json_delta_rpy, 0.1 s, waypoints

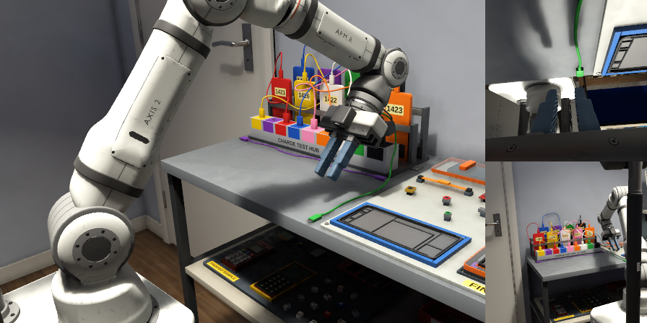R 446 -155 849, -68 8 -73, -11 -99 0, 20. Base. Camera -181 -621 1152, 63 70 -34, 72 -69 -7

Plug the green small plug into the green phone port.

{"arm": {"position": {"x": -8.6, "y": -6.2, "z": -24.4}, "rotation": {"roll": 1.1, "pitch": 10.3, "yaw": 0.1}}}
